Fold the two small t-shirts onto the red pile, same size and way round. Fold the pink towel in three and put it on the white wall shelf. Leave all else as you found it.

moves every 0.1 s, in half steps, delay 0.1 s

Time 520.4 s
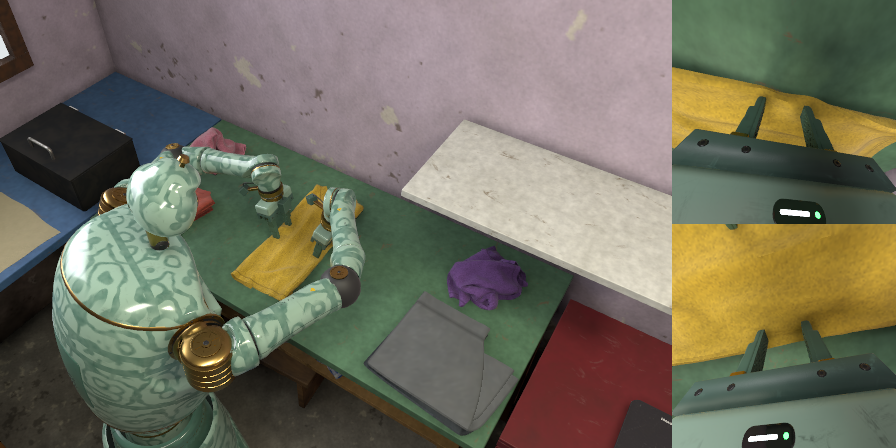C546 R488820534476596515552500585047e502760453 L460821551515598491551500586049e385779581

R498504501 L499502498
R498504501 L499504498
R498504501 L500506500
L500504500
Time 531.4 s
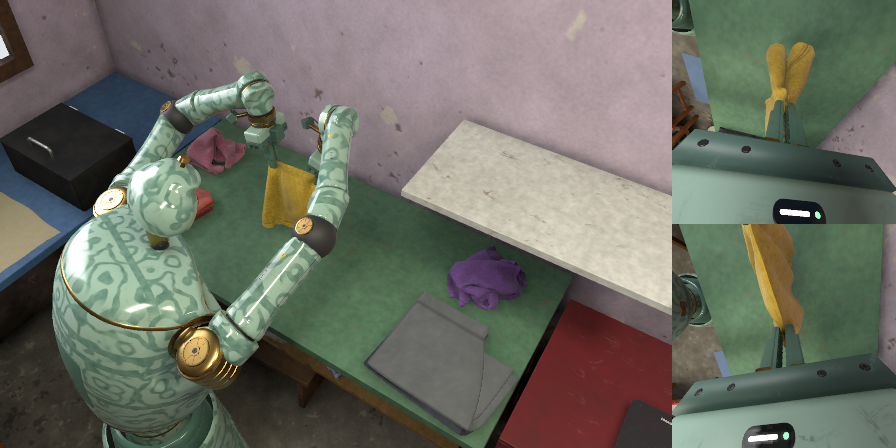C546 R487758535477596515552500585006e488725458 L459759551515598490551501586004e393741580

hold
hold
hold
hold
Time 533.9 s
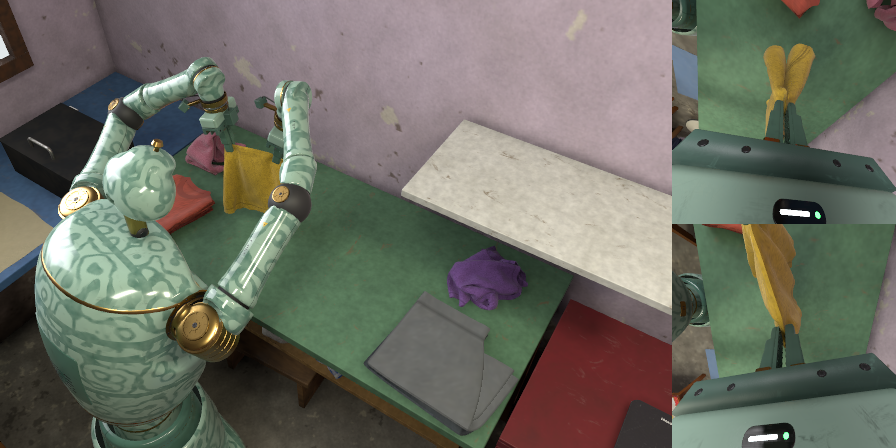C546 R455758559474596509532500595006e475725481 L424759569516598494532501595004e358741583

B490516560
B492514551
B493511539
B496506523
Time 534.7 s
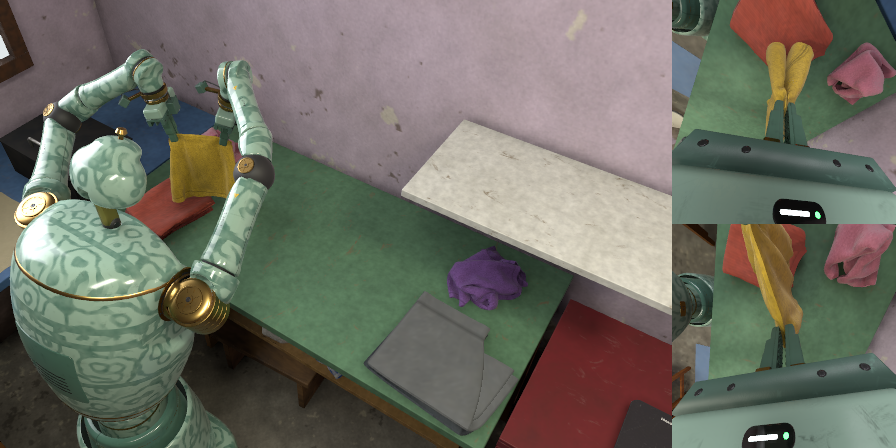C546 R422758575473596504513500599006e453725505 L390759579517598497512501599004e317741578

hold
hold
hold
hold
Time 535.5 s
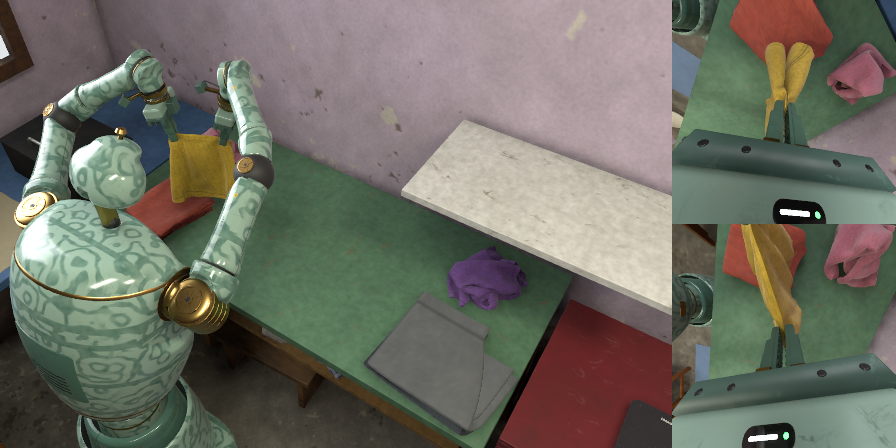C546 R421758575473596504513500599006e453725505 L389759579517598497512501599004e317741578

hold
hold
hold
hold
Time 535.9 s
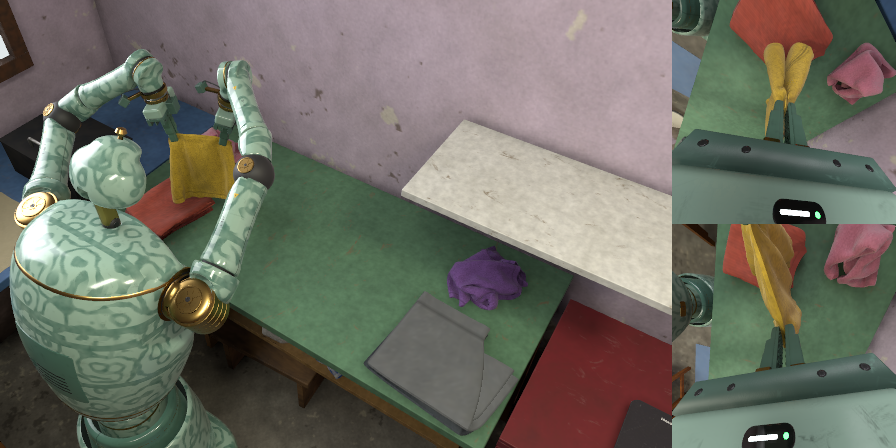C546 R421758575473596504513500599006e453725505 L389759579517598497512501599004e317741578

hold
hold
hold
hold
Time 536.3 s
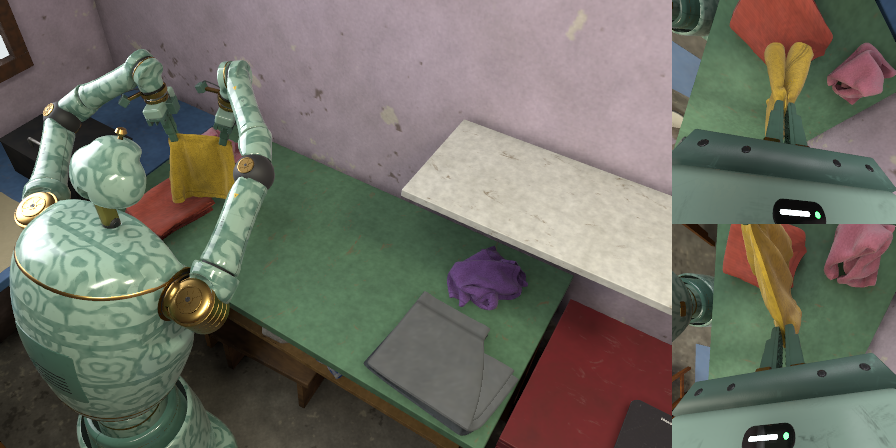C546 R421758575473596504513500599006e453725505 L389759579517598497512501599004e317741578

hold
hold
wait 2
R496498501500504500500 L498498507500504500500
R491498505500510500500 L497498516500508500500
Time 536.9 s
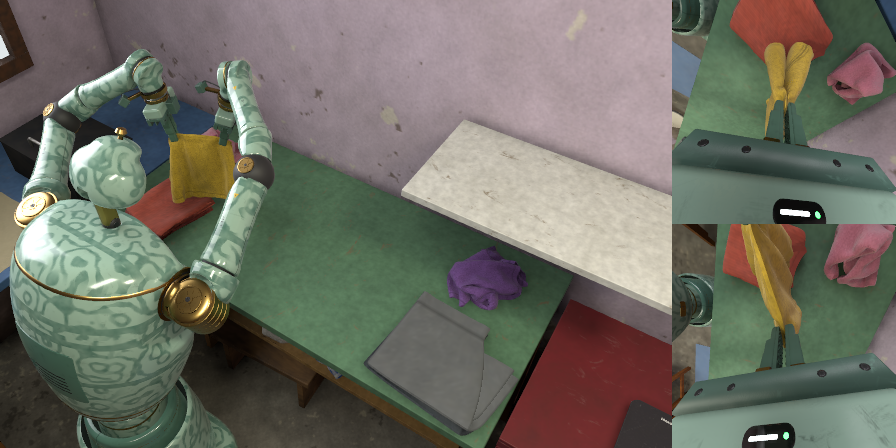C546 R421758575473596504514500599006e453725505 L389759579517598497513501599004e317741578

R487498511500514500500 L493498525502514499500
R485498513500518500500 L493498532502518499500
R483498514500520500500 L492498534502520499500
R483498514500520500500 L492496534502520499500
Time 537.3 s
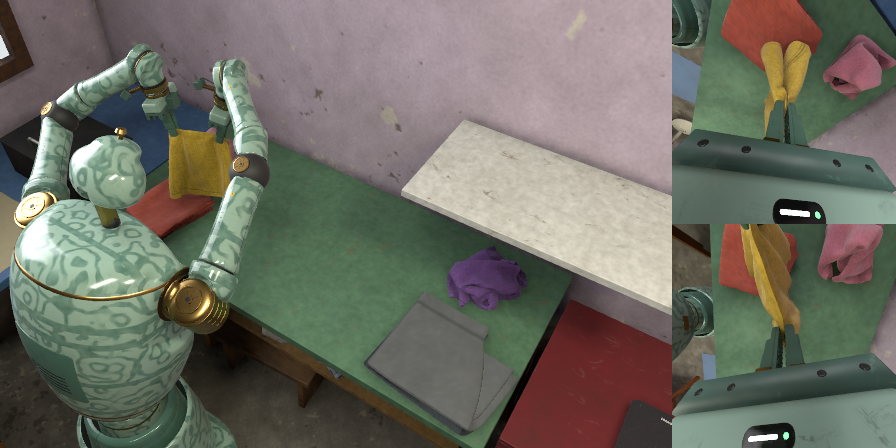C546 R418758578473596507525500597006e451725506 L388759585517598495524501597004e316740578

R483496514502518499500 L492496534500518500500
R485496513502518499500 L494496533500518500500
R483498514501520502500 L494496533502520499500
R483498514501520502500 L492498534502520499500
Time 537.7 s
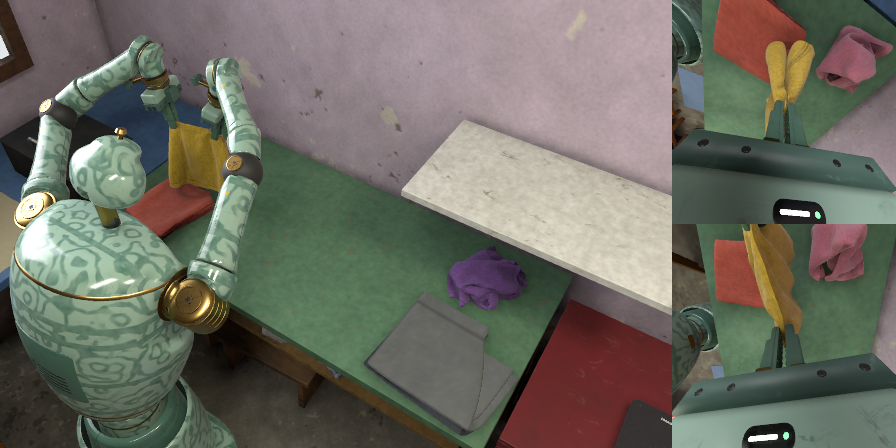C546 R415757581475596511539500592006e447725507 L387759593516598492539501592004e316737577

R485496513500520500500 L493498536502520499500
R485496513500520500500 L494498533502520499500
R483498514500520500500 L494496533502520499500
R483498514502520499500 L492496534502520499500
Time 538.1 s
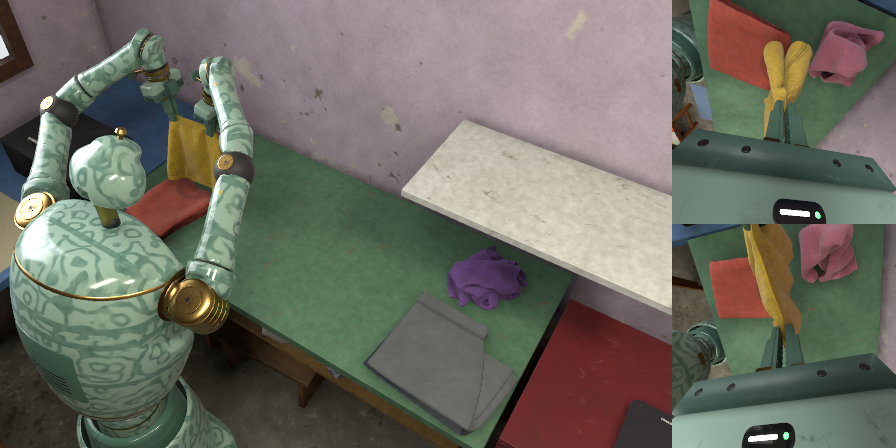C546 R412757584476596515553500585006e442726509 L385759601515598490553500585004e318735577

R485496511502518499500 L493498532502518499500
R489496510500514500500 L495498525502516499500
R492498507500512500500 L495498518503512501500
R493498504500508500500 L496498514502508499500
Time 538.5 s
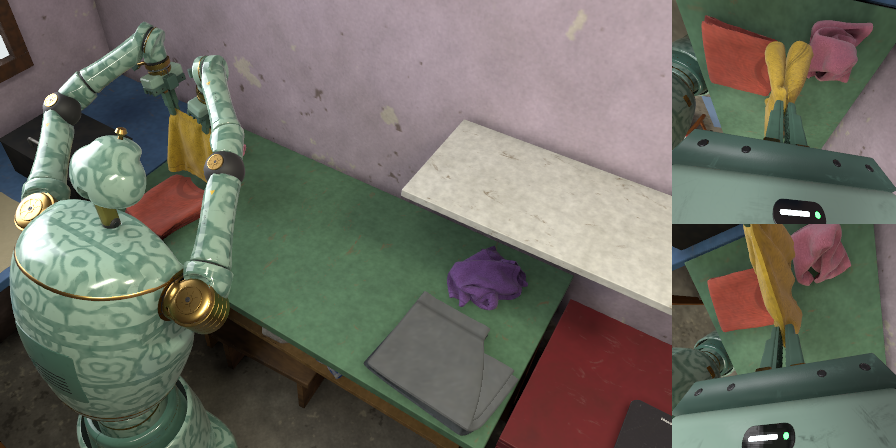C546 R409757587479596517563500577006e436727510 L384759608514598489563500577004e321732576

R498498501500504500500
R500498500 L500498500500502500500
L499498498
hold
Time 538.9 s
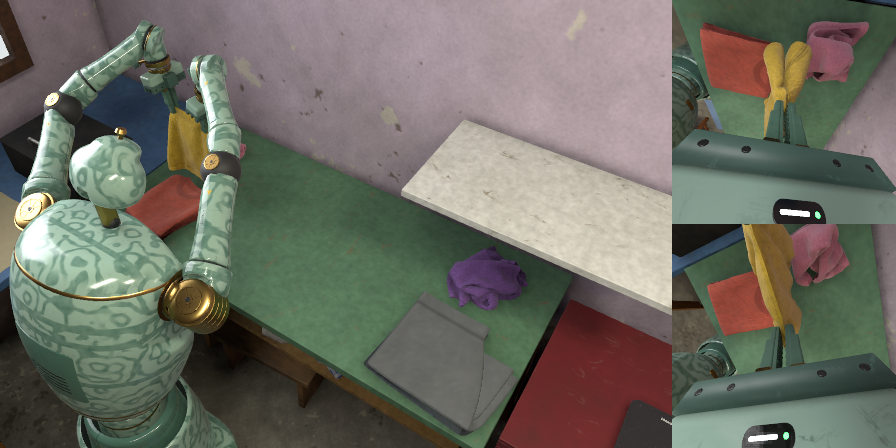C546 R408757588479596518566500575006e434727510 L383759609513598489565500576004e322732576

hold
hold
hold
hold
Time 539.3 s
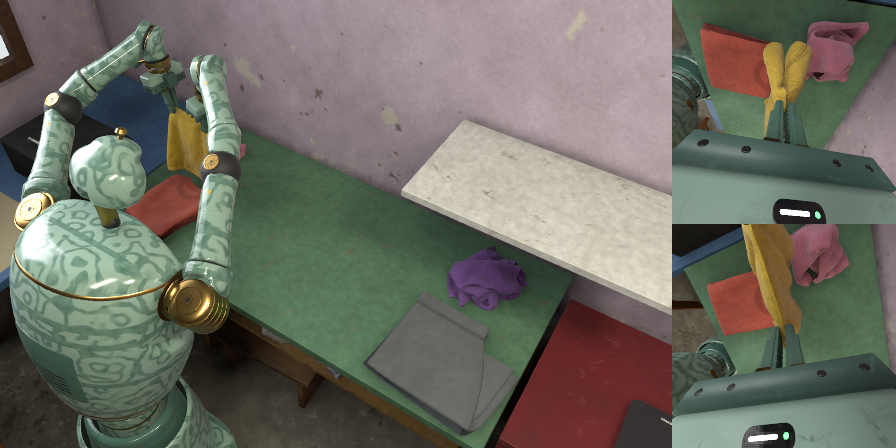C546 R408757588479596518566500576006e434727510 L383759609513598489565500576004e322732576

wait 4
R494504494502500499500 L496502493
R487510487 L489508487
R483514480503502497500 L482516478502500499500
R479518475503502497500 L477520474
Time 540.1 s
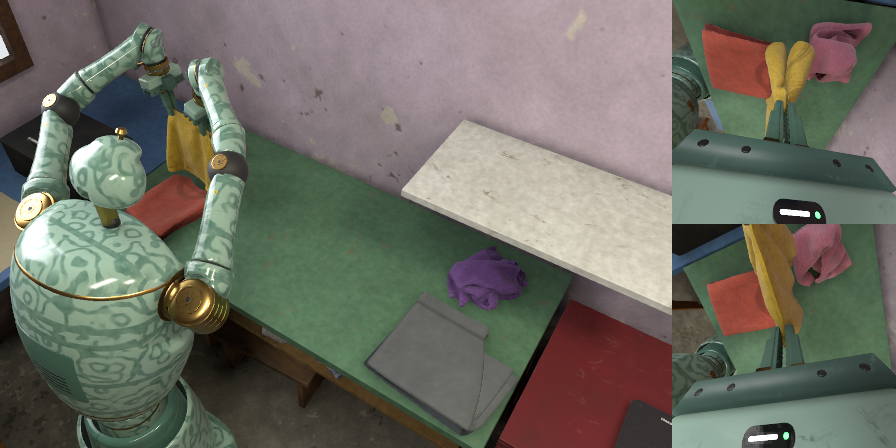C546 R407759586480596519566499575006e438726509 L382760607514598489565499576004e320733576

R476522472503502497500 L476522472501500497500
R476524472506502498500 L479524473501500497500
R477522474506502498500 L477524474501500497500
R479522473503500497500 L477524474
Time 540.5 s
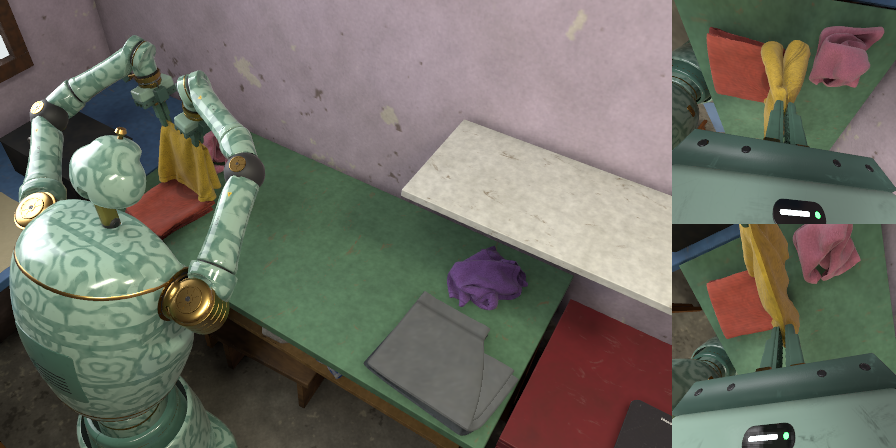C546 R402764580483596523567494574006e448726507 L377766602515598491565497576004e310738576

R477524474503500497500 L477524474502500499500
R477526474503502497500 L479524475
R479526475 L479526475501500497500
R479526475502500499500 L479526475
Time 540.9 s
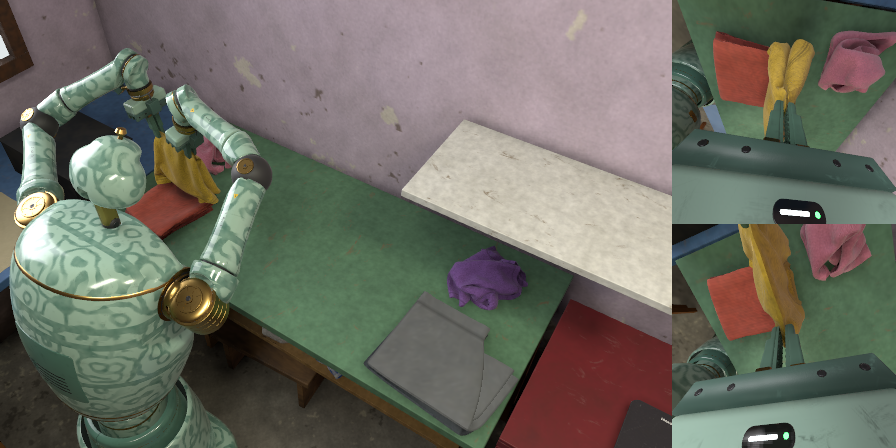C546 R397770575486596526567490573006e452727506 L372771596516598493565495576004e302744575

R479526475503500497500 L479528475
R479528475503502497500 L479528475502500499500
R479528475 L480526477
R479528475501500497500 L480528477501500497500
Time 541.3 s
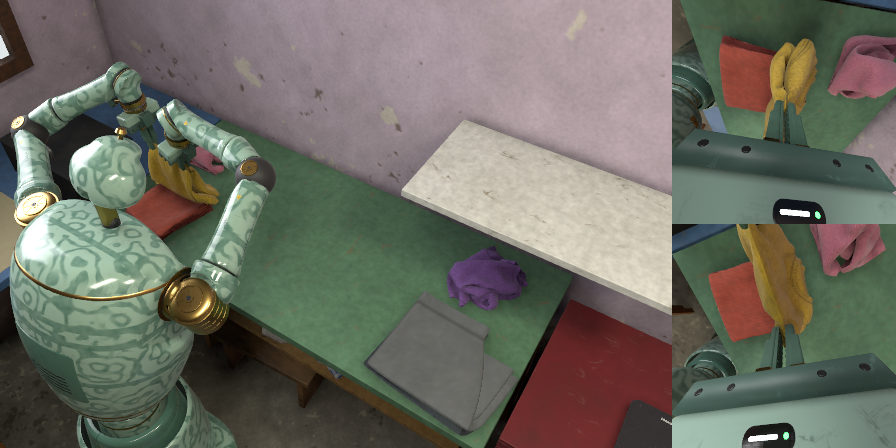C546 R392776570488595528568487572006e454729506 L368778591517598494564493576004e295749573

R480530477503500497500 L480530477
R480530477503502497500 L480528477502502499500
R480528477 L482528478502500499500
R480528477504500499500 L482530476501500497500
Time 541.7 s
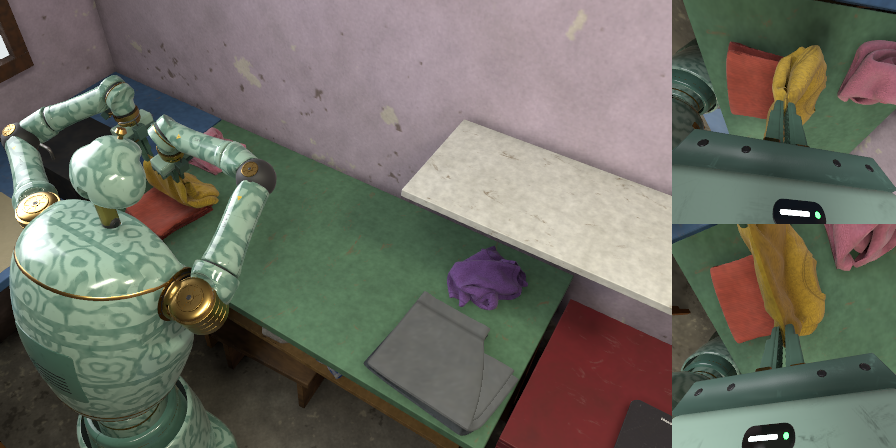C546 R388783565490595530568484572006e454731507 L363784586518598495564492576004e288753571

R480530477503500497500 L480530477501500497500
R482530476503502497500 L481528479
R482530478503502497500 L481530479502500499500
R482530478503502497500 L483532480504500499500
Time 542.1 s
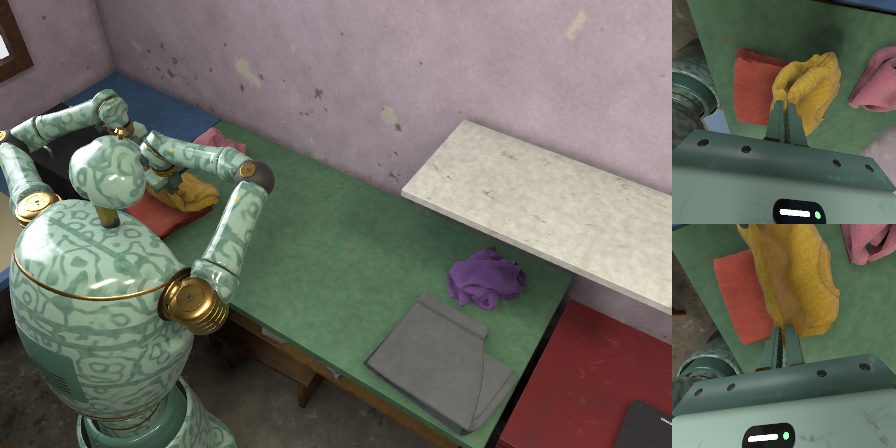C546 R384790560492594533568481571006e453732508 L359791581520598496564490576004e281756567

R482532478503502497500 L483532480
R482532478503500497500 L482530478501500497500
R481530479503500497500 L482530478501500497500
R481530479503502497500 L482530478501500497500
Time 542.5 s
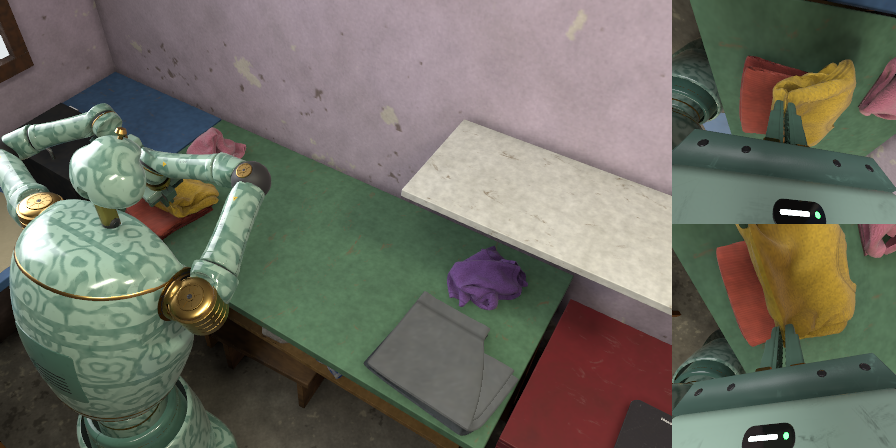C546 R380797555495594535568478570006e450734510 L355798577521598498563488576004e275758562

R482530476503502497500 L481530479501500497500
R482528476505502496500 L481530479504500499500
R480528477 L480528477504500499500
R480528477503502497500 L480526477501500497500
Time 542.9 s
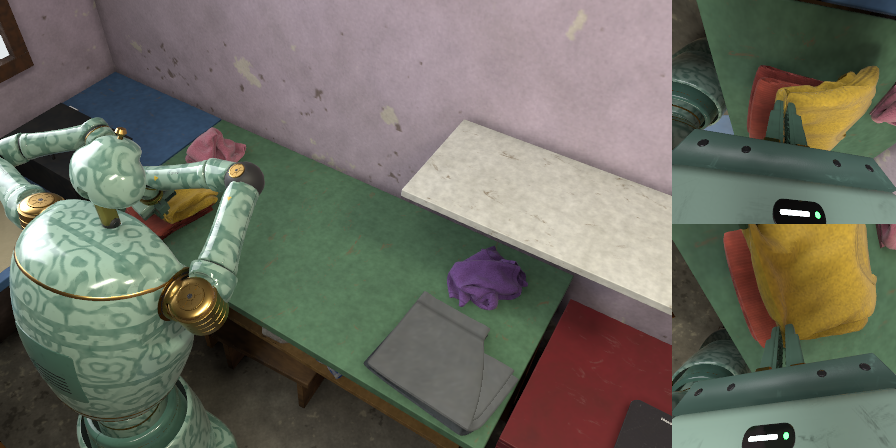C546 R376804551498592538569474568006e446736511 L351805572522597500563485576004e269759557

R481524479503502497500 L482524478501500497500
R484520482503500497500 L484520482
R488516483 L487514485502500499500
R492510488502500499500 L492510488
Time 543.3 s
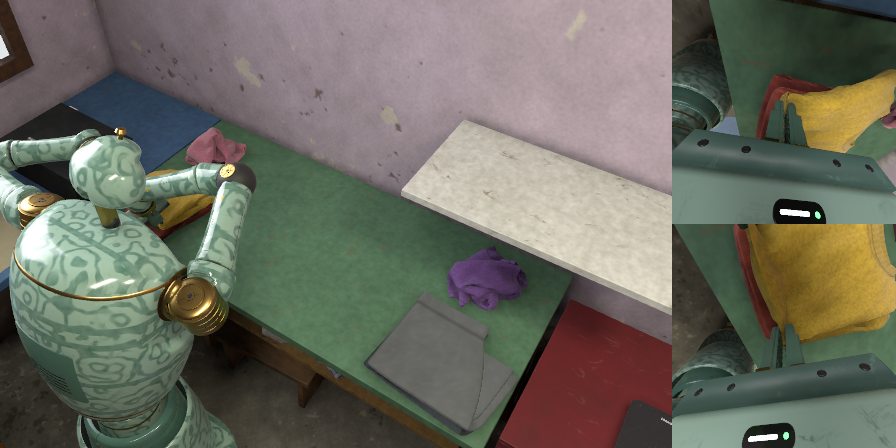C546 R372809547500591540568470567007e441738513 L347810568524597501563483576004e264758551

L496508493
hold
R499506496
hold
R498504494 L498504494
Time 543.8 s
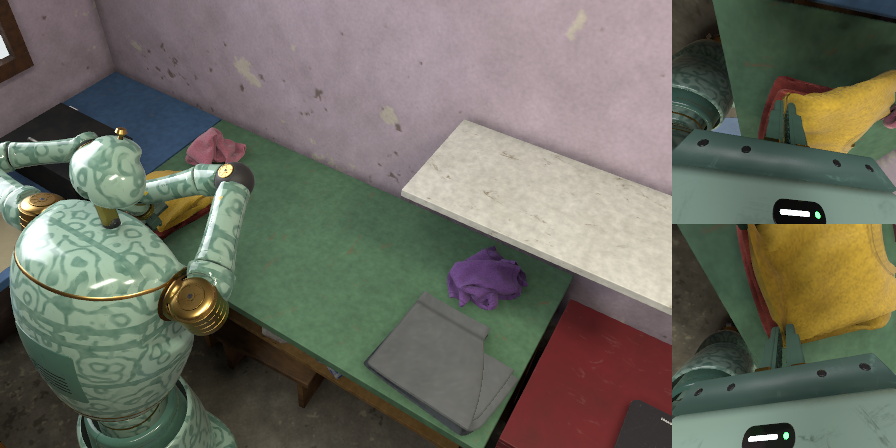C546 R372810546501591542569469566007e440738513 L347811567524597502563482576004e263757549

R498498492 L497498490
R497492490 L495492485
R496492493 L496492489
R499496496498500501518 L499496496500500500520
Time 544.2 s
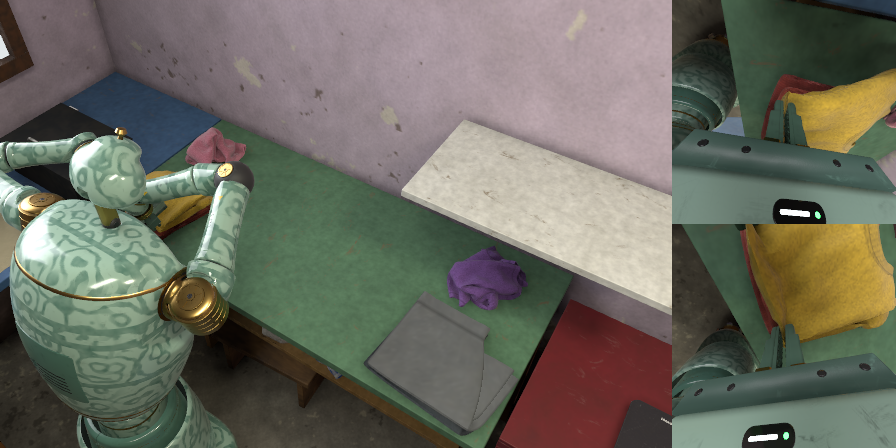C546 R371809545501591541568470566006e440737513 L346810565524597502563483576004e262757548

R499498498 L500498500
R500496500
R500496500
hold
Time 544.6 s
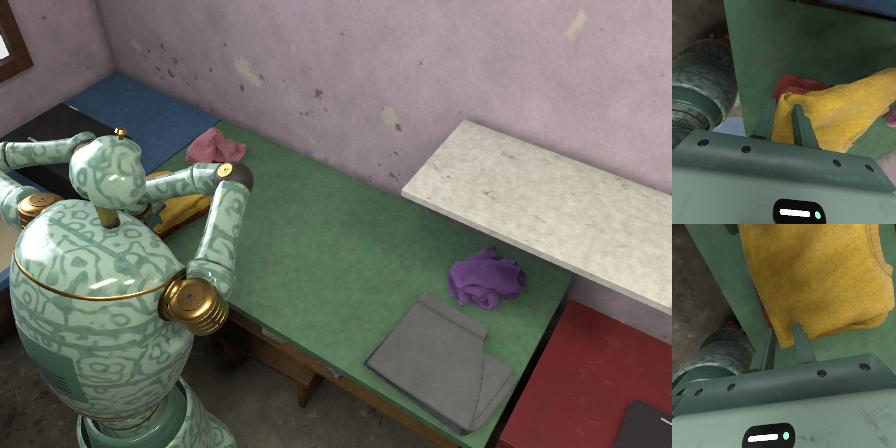C546 R371808544500591541568470566024e440737513 L346809565524597502563483576024e262757548

L500498500
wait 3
R497484497500500500503 L499484496500500500503
R494468494500500500509 L498468494500500500509
R493454492 L496454495
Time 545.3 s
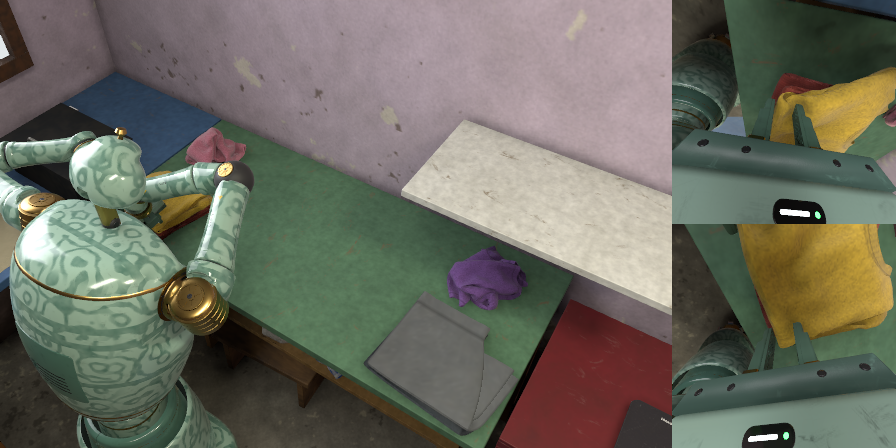C546 R371807544500591540569470566027e440736513 L346808565524597502563483576027e262757548

R495446491500502500500 L497446497500504500500
R500446494497510503500 L501446504501514504500
R505452496492516509500 L508448510504524505503
R513456496490518509500 L514450518504530507500
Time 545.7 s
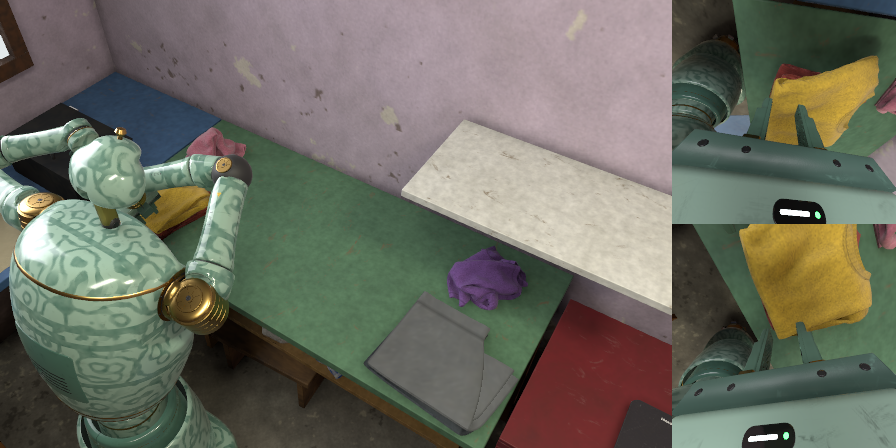C546 R370796543501592540571472564033e440730511 L346797565523597501566483573033e263756550

R519458494490518509504e525494494 L516452524504532507500
R521460493490518509500 L521456531504532507500
R521464493490516509500 L522462535506530506503
R523468494492518509500 L522468535506530506500
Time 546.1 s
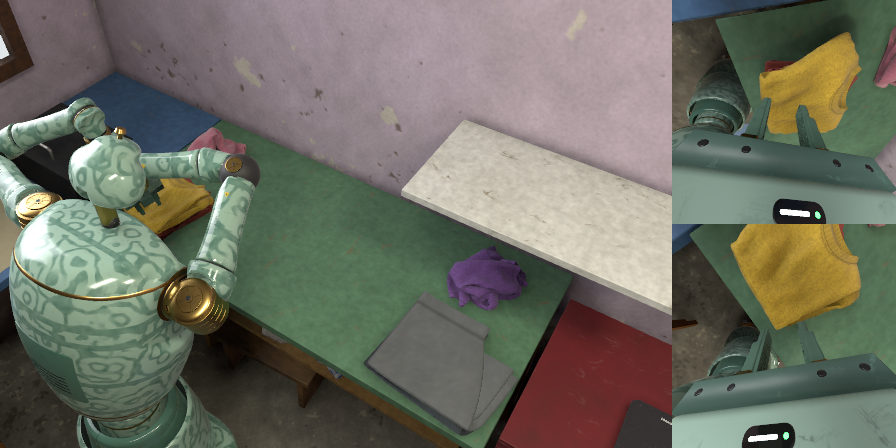C546 R374786541499594533581482556037e446728509 L349786571518598499582485555036e272756559

R523472494492518509500 L522472535506530506500
R523478493492516507500 L521478531504532507500
R522482495494516506503 L519482527504532505500
R522482495494514506500 L517486526504530505500
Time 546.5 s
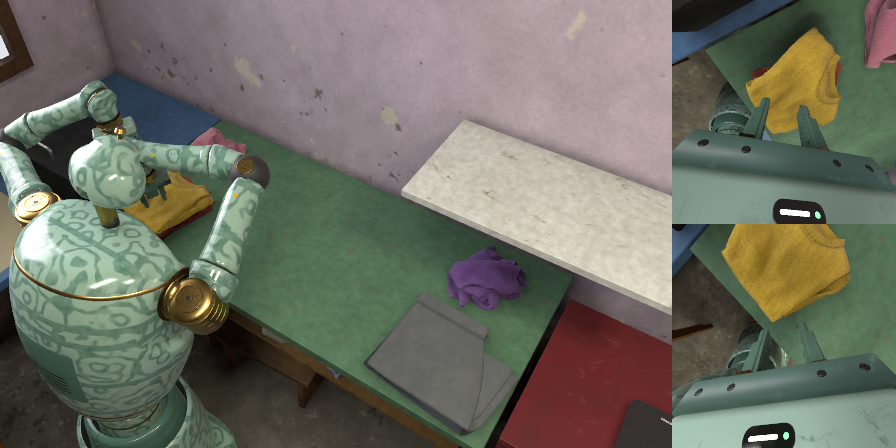C546 R379780540496596527589491545037e451727507 L354780578513599499594488533039e281753566

R522482495495514504500 L516488524504530505500
R522484497495514504500 L517488526504532505500
R525484498495514504500 L517488526504532505500
R525486498496514506500 L516490524504530505500
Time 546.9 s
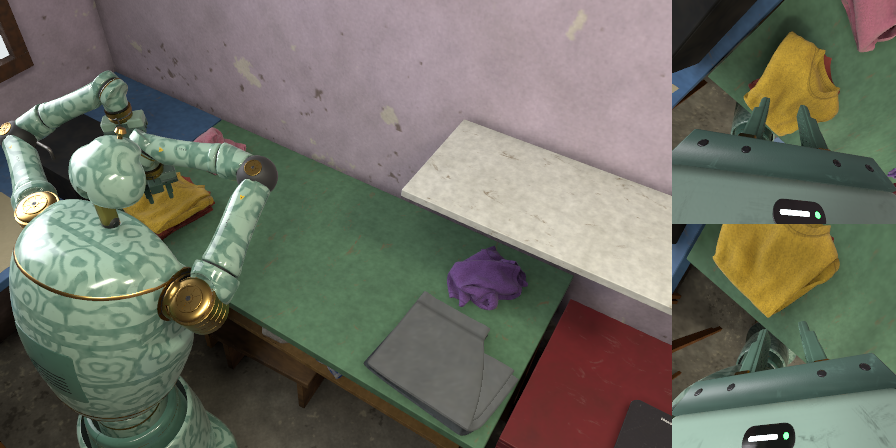C546 R384776540495597523593496535040e456726505 L358778585509600498599491509039e288750570

R525486498496514506500 L518492524504530505503
R525490498495514504500 L518492524504530505500
R525492498495514504500 L516494524504530505500
R525494498497514503500 L513496521504528505500
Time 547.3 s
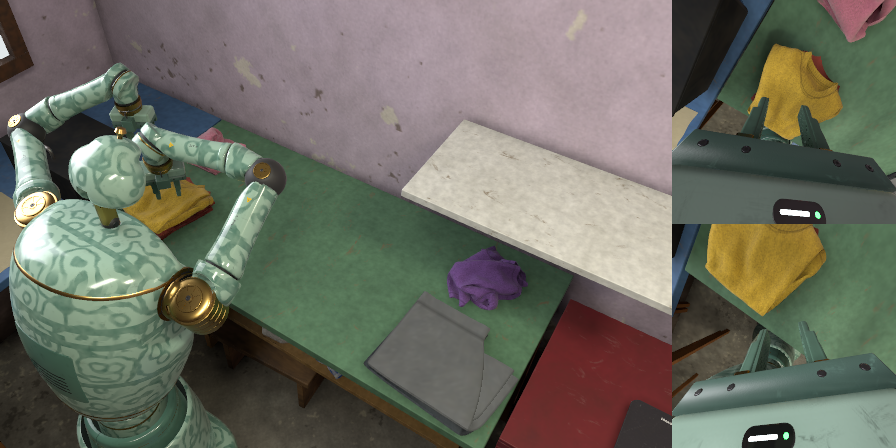C546 R390774540494598520597501525040e461726502 L362776590504600498599496485042e294746573

R520496498497512503500 L512496519504524505500
R515498499497508503500 L511496513501518504500
R510498499499506503500 L507498508501512502500
R506498498
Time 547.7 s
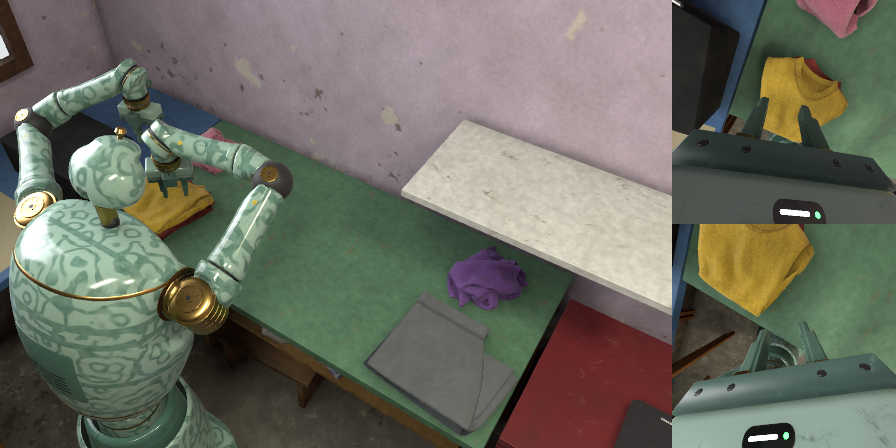C546 R394773540493598518599504516040e464727501 L365775595500600499594500467042e299743574

hold
hold
hold
R501502515499506498500 L504504505502502499500
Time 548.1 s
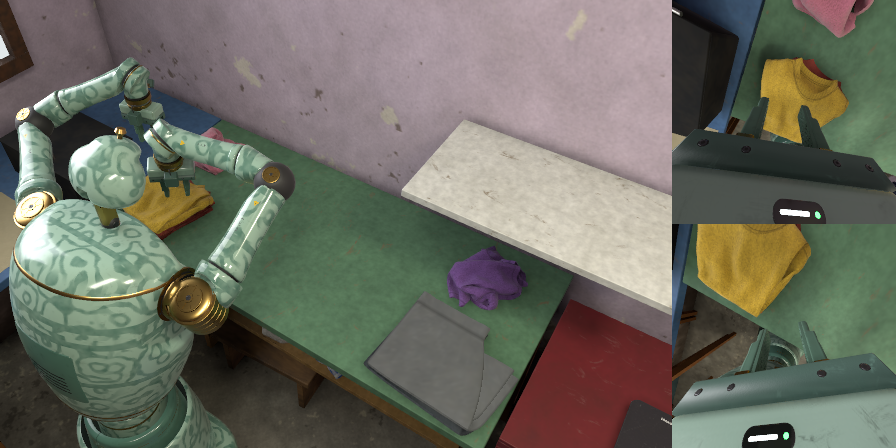C546 R395773539492598518599505515040e465727500 L365775595500600500594500465042e300743574

R503504528501514497500 L508510510502504499497
R503510543505520496500 L509516516501506497500
R505514555507526496497 L513520521503508497500
R506516559507528496500 L513522521503510497500
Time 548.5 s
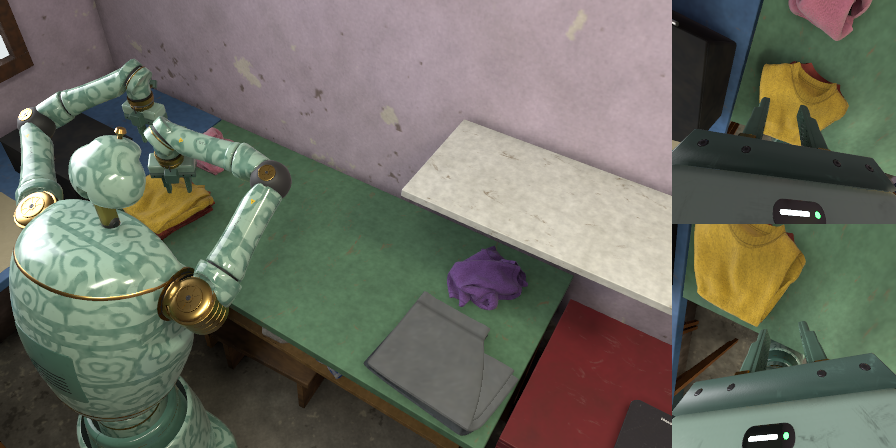C546 R395774546496598520600503506040e462727502 L367778597501600500593499462039e301744575

R508518558509528495500 L512522517503510497500
R507520554509528495500 L509524516503508497500
R506522551509528495500 L506526513503508497496
R504524551510526497500 L505526509503508497500
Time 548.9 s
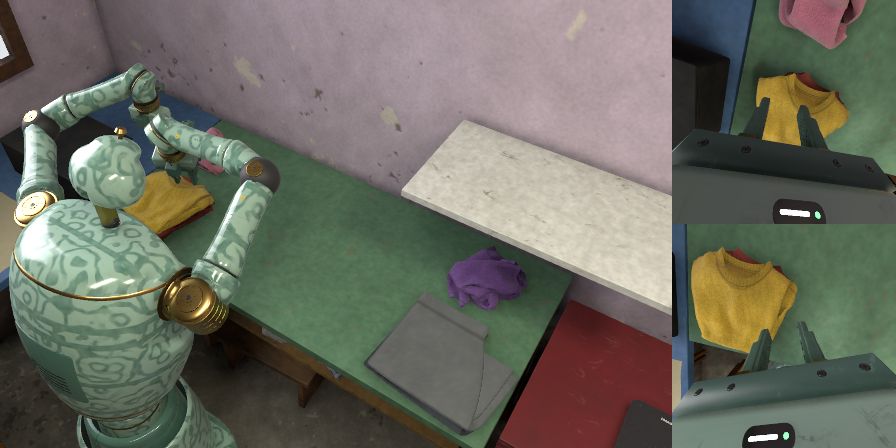C546 R397778558505597525599500484037e456728506 L369783602503600502590498456039e302747576

R503526549510522497497 L504526507503506497500
R504528545510518499500 L504528507503506497500
R504532545510516499500 L502530508503506497500
R503536543510516499500 L502530506504506499500
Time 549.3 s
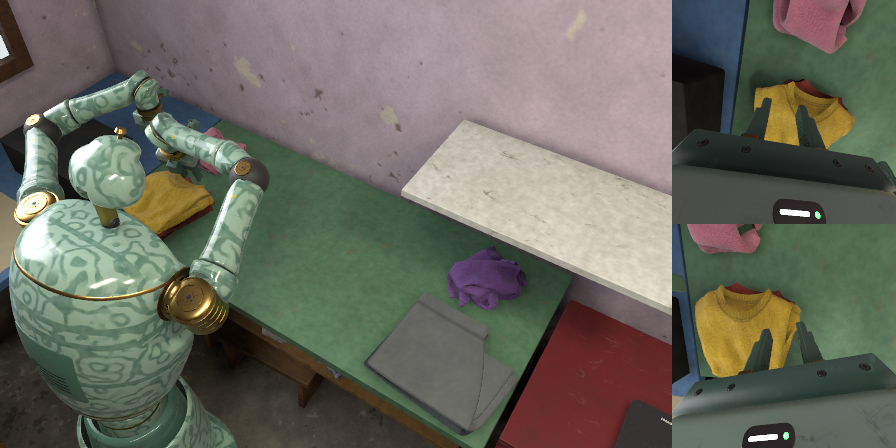C546 R398784570511595530594499467034e450732509 L370789604505600504587497451035e302750576

R503540541510518499500 L501532504502504499497
R503544541511518501500 L501534504501504497500
R504544539511516501497 L501534504503506497500
R502542533510514499500 L501532502
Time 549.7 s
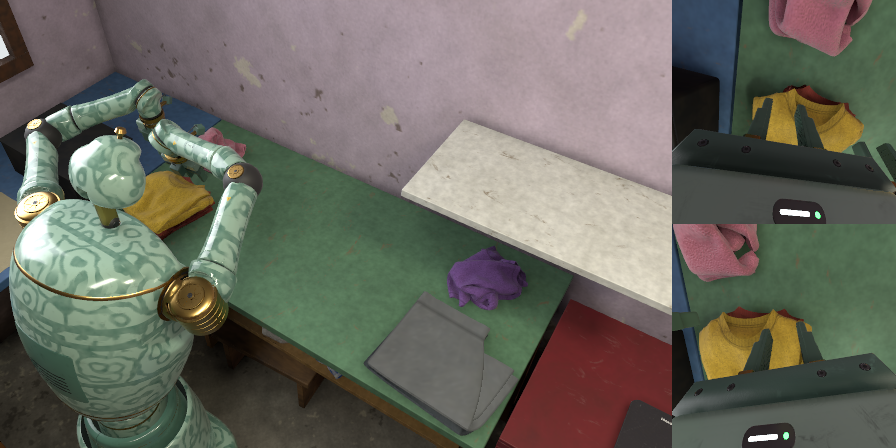C546 R399794579516592535589502454034e444739513 L371797605507600505585497447032e301754576

R502538525508514499500 L503526501501504497500
R502530518506510500500 L502520499
R500520513504506499500 L499514498502502499500
R502508506502504499500 L500506500
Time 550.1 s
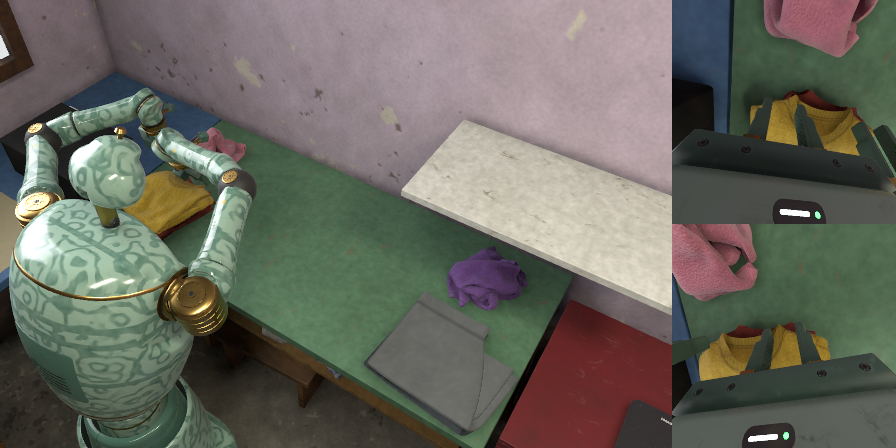C546 R399802586520590538584504446031e440745515 L371803606509599506583496445032e300758576

R500500500
hold
hold
R497512499497500499500
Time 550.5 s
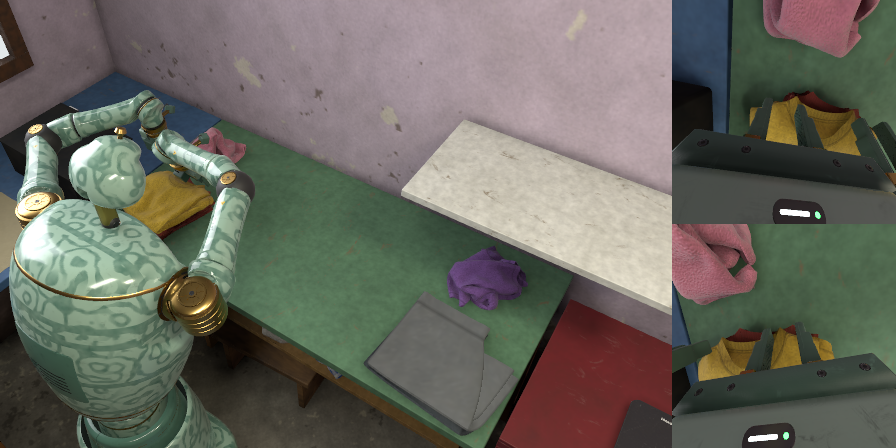C546 R399804587521590538583505444031e440746515 L371804606509599507583497444032e300758576

R496524499496500499500 L499498498
R495530497496500499500
R497526497496500499500
R499514498
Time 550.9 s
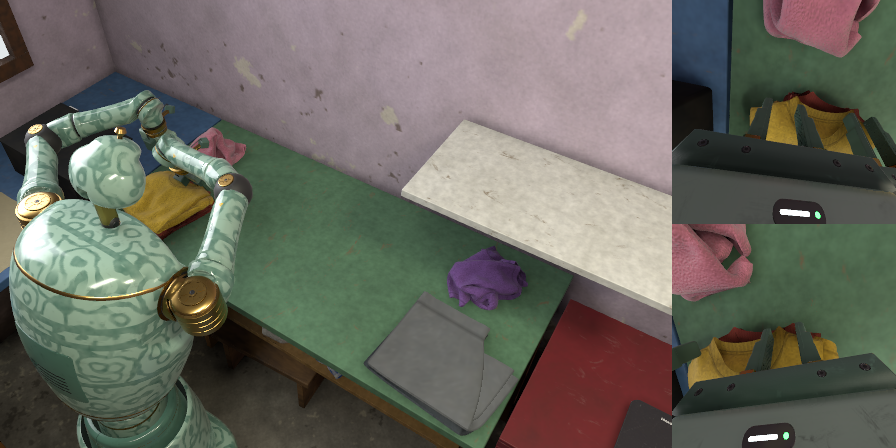C546 R399809587521591536583502444031e438749516 L371804606509599507583497444032e300758576

R497504499
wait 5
R500500500
R502502499
R502504499
hold
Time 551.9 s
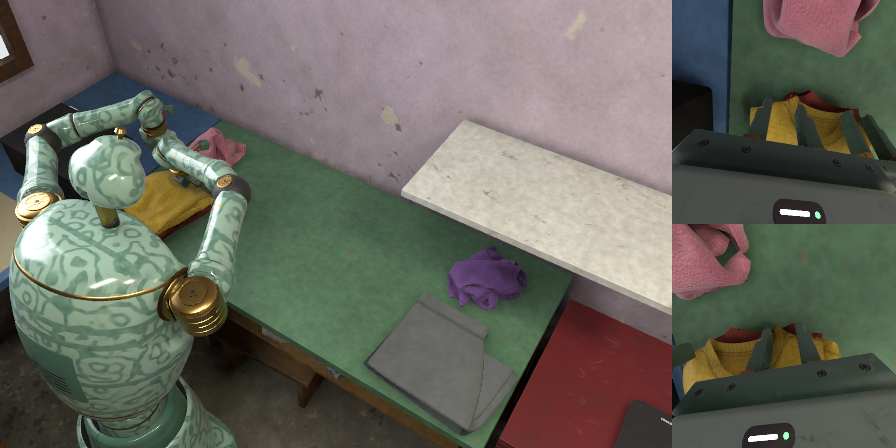C546 R398810587521591535583502444031e437750516 L371804606509599507583497444032e299758576

hold
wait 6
R500504500499500498492
hold
hold
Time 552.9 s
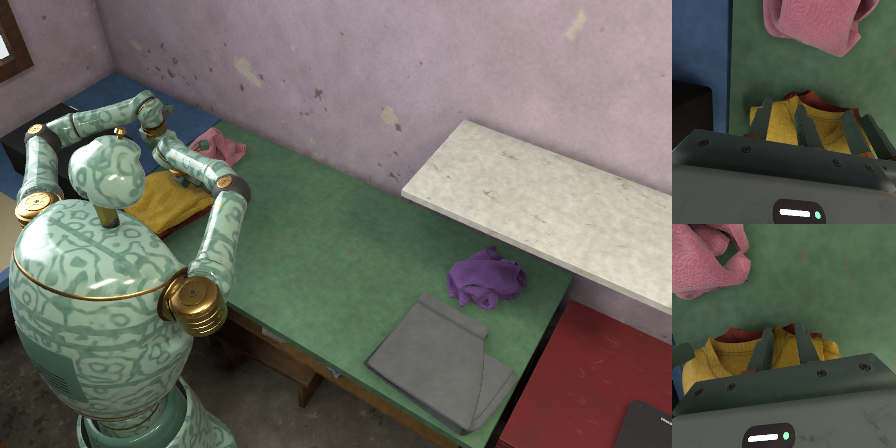C546 R398810587522591535583502444024e437750516 L371804606509599507583497444032e300758576

hold
R502502499500500500497
hold
R504504499498500501494
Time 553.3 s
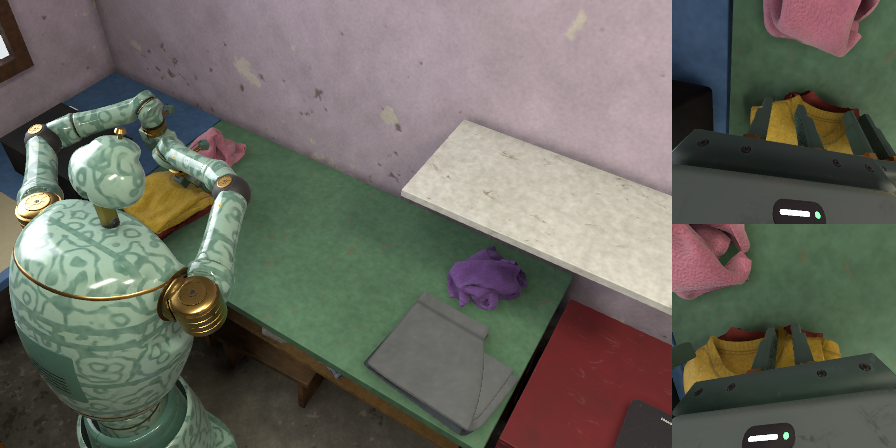C546 R398810587521591535583502444021e437750516 L371804606509599507583497444032e299758576

hold
R502504499499500498495
hold
R502502499500500500495
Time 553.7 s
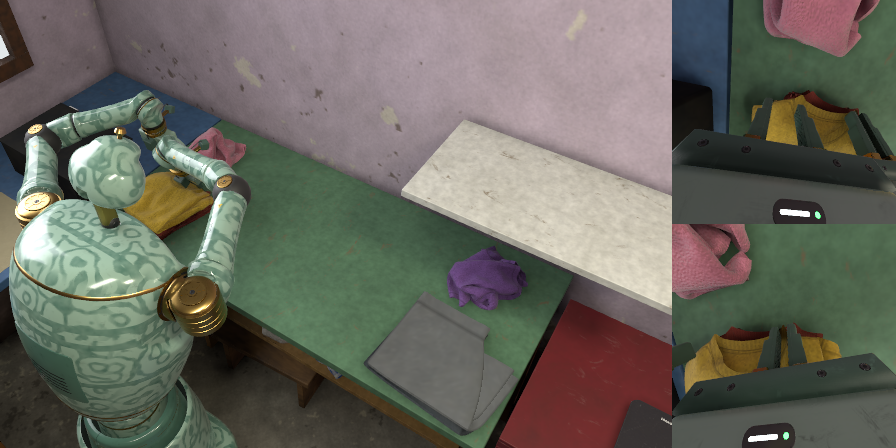C546 R398810587521591535583502445011e437750516 L371804606509599507583497444032e299758576

R502504499500500500495
R502504499
hold
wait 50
R501502497501500504500 L502500499
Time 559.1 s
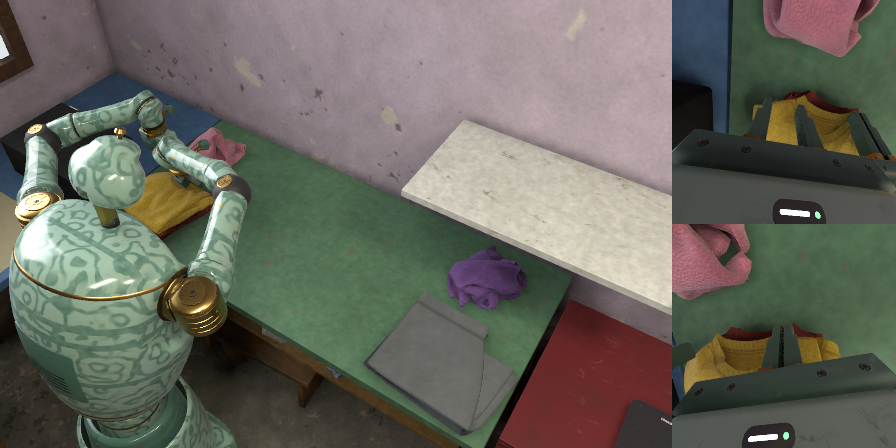C546 R398810587521591535583502445003e437750516 L371804606509599507583497444032e299758576

R501502497504500507500 L504502499500500500497
R500500500508502510500 L508502498503500501500
R499498498511502513500 L508504498
R501498497511500515500 L510504497502500499500
